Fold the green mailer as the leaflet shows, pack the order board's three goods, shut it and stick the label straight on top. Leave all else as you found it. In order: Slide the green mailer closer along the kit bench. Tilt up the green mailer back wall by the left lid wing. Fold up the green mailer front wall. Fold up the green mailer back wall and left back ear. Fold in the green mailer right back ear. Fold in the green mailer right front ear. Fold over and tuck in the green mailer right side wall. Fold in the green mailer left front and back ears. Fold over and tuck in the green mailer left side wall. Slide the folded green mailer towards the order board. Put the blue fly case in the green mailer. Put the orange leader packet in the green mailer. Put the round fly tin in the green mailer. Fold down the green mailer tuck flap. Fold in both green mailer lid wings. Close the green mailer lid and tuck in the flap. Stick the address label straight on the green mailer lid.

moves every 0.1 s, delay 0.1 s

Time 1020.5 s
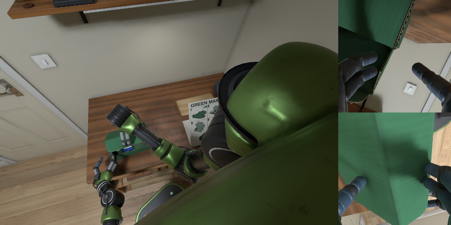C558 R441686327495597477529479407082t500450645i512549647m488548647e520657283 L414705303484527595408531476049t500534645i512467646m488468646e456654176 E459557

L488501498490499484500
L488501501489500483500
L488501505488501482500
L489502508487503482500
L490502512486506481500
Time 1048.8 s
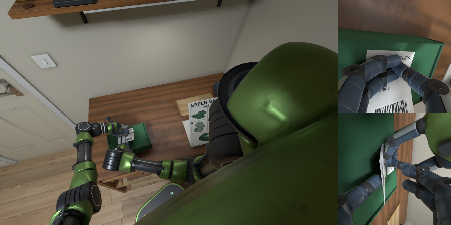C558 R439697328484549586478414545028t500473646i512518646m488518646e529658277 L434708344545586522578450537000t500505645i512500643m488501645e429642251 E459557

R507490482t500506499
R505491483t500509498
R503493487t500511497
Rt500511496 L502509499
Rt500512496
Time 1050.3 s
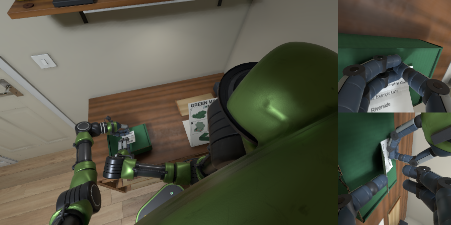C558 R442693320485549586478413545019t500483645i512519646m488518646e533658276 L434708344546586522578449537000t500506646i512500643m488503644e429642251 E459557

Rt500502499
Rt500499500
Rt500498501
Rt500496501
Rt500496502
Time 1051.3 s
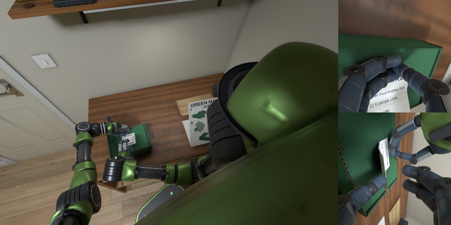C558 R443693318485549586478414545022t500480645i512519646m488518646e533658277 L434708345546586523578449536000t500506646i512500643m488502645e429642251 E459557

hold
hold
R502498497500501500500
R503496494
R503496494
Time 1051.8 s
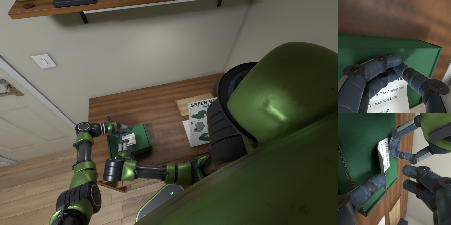C558 R443693318485549586478414545022t500479646i512519646m488518646e533658277 L434708345546586523578449536000t500506646i512500643m488502645e429642251 E459557

Rt500501500
hold
hold
hold
R502498496
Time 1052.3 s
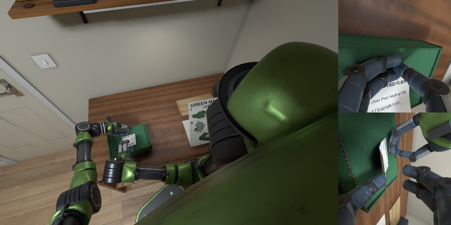C558 R443692316485549586479414546022t500480646i512519646m488518646e533658277 L434708345546586523578449536000t500506646i512500643m488502645e429642251 E459557

R503496494
R503496494t500500499
R502498496
R501499498
hold
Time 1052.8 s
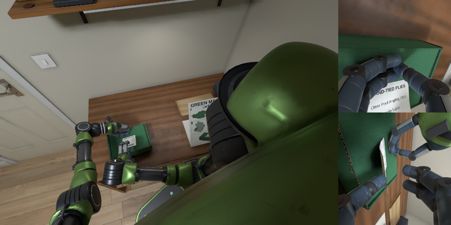C558 R444691315485549586479414546021t500480645i512519646m488518646e534658277 L434708345546586523578449536000t500506646i512500643m488502645e429642251 E459557

hold
hold
hold
Rt500500501 L502498499
L501487500
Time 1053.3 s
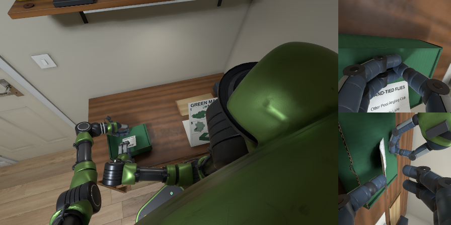C558 R444690314485549586479414546021t500480645i512519646m488518646e534658277 L434708345546586523578449536000t500506646i512500643m488502645e429642251 E459557

L499479499
R501499500 L495473497t500497498i500497501m500499500
R500499503 L486473490
R498499508 L475476483t500496498i500500501m500501499
R497500512 L462480476500501500500t500493496i500503499m500504498
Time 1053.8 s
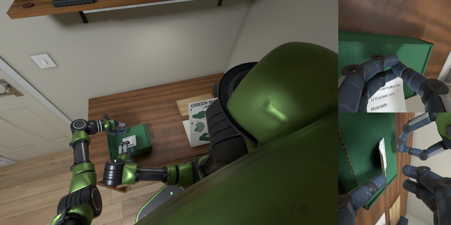C558 R444690314485549586479414546022t500480646i512519646m488518646e534658276 L432700343545587522578450537000t500504645i512496645m488499646e430644248 E459557

R496500514 L455484472t500492496
R496500514 L464489477t500492496i500503499m500504498
R496500515 L479494486t500497499i500499501m500501500
R496500514 Lt500499499i500498501m500499500
R497500514 L499499498i500498501
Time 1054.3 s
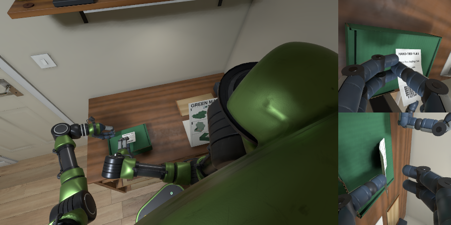C558 R443690320485549586479414546022t500480646i512519646m488518646e533658276 L419695335545586522578450536000t500504645i512497645m488499645e426645243 E459557

R498500510 Lt500499499m500499500
Rt500500499
hold
hold
R501499499 Lt500499499
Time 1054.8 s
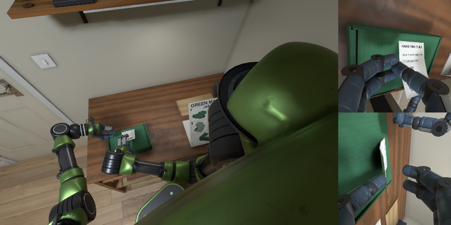C558 R441691324485549586479414546021t500480645i512519646m488518646e531658276 L419695334545587521579450536000t500504645i512496645m488498645e425645243 E459557

Lm500499500
hold
Lt500499499
R501499498t500500501 L501500500m500498501
Lt500500499
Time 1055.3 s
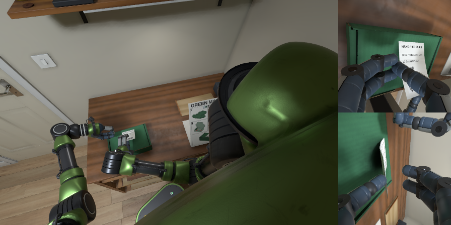C558 R441690324485549586479414546022t500480645i512519646m488518646e531658276 L419695334545587521579450536000t500505644i512496645m488498645e425645243 E459557

hold
hold
hold
R499502497499499500500
R497505495498498500500
R497508494495498499500 Lm500498501
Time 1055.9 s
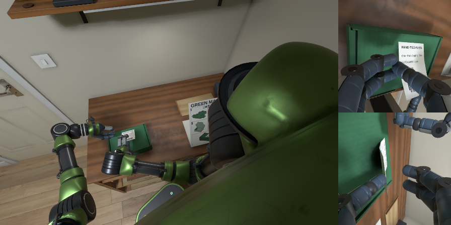C558 R441691323485549586478414546022t500480646i512519646m488518646e531658276 L419695334545587521579450536000t500505644i512495646m488498645e425645243 E459557

R499511494492499498500
R500512494489500497500
R501513494488500496500
R501513495488501496500
R502512496489501496500
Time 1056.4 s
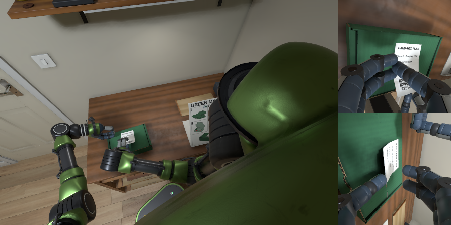C558 R441696321486560579475421556022t500480646i512519646m488518646e530658276 L419695335545587521579450536000t500505644i512495646m488497645e425645243 E459557

R501511497490501497500t500500499
R501511498490501497500
R501511499491501497500
R501510499492500497500
R501507499495500498500
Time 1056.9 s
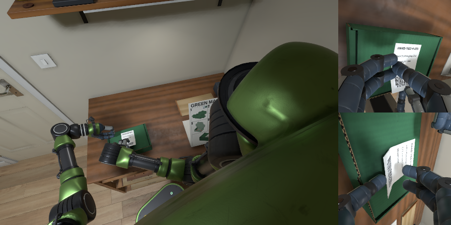C558 R441701320490571570472431566021t500480645i512519646m488518646e526658277 L419695334545587521579450536000t500505644i512495646m488497645e425645243 E459557

hold
hold
Rt500500501
Lt500499500
hold
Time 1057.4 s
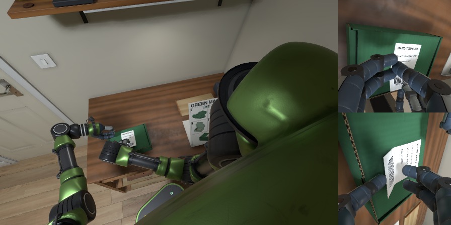C558 R441702319491573567471433569022t500480645i512519646m488518646e525658277 L419695334545587521579450536000t500505644i512495646m488497645e425645243 E459557

hold
hold
L518502502
L533505504
L543509506
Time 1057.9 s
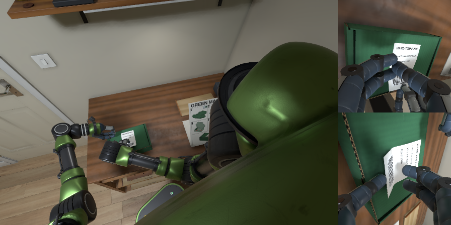C558 R441702319491573567471433569022t500480646i512519646m488518646e526658277 L421695335545587521579450536000t500505644i512495646m488496646e426645243 E459557

L541511507
L536514508
L531517508
L522518506
L513519503m500500501
